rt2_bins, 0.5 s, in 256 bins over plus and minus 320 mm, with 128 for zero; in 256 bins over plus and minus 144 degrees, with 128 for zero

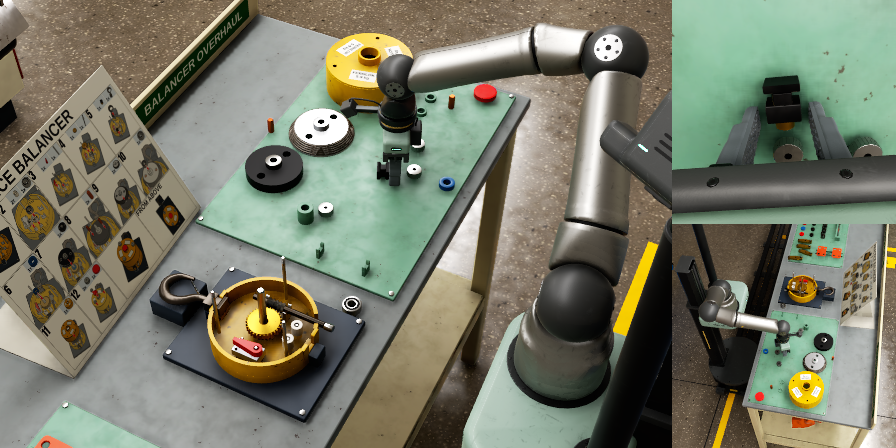R 441 -272 948, 0 0 -100, 37 -93 0, 42. Camera -28 951 2236, 29 -60 -74, -91 -42 -1

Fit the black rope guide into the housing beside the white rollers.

0 128 128 128 128 128 128 255
